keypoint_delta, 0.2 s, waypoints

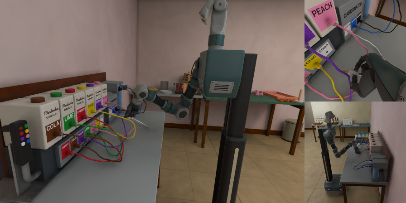R -165 362 1007, -44 84 -31, -11 30 95, 4, tips 16 33 107, 20 58 108, 7 45 63, -10 43 56, -22 42 50. Base. Camera 1290, 1 23 97, 100 -3 0

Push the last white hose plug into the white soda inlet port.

R456516508491503517498501509t502514492i502486493m500500499r499500500l501499500 B500500500
